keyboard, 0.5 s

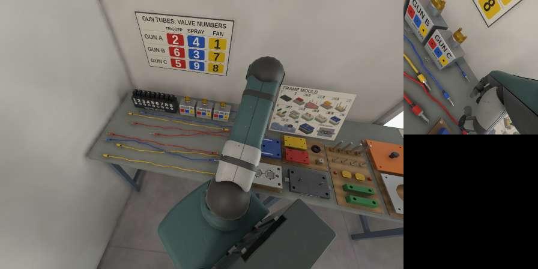R 270 826 669, 20 98 -5, 9 3 100, 12, tips 17 28 106, 18 66 107, 6 43 74. Base. Head -37 55. Camera 953, 0 82 57, 100 0 0

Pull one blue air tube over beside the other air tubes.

> d11 f34 w102 i2 q15 l12
